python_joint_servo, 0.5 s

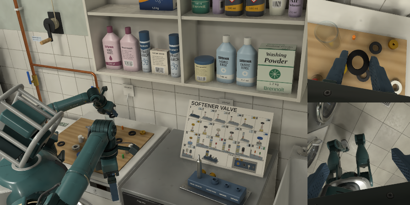R joints 151 43 -110 111 -41 98 -116, 311 -165 345, 0 0 -100, 0 -100 0, 110. L joints 95 105 -86 99 -113 73 43, 364 671 162, 39 42 -82, 73 -68 -1, 38. Torso joints 364. Base. Camera 322 -1096 1092, 14 88 -45, 98 -20 -9
right.servo_j([2.644, 0.744, -1.914, 1.943, -0.716, 1.707, -2.022])
right.gripper.move(0.110)
left.servo_j([1.656, 1.827, -1.495, 1.726, -1.974, 1.276, 0.743])
left.gripper.move(0.038)
torso.move(0.364)
base.move(0.000, 0.000, 0.000)

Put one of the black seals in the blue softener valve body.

left.servo_j([1.624, 1.633, -1.420, 1.875, -1.981, 1.389, 0.895])
left.gripper.move(0.035)
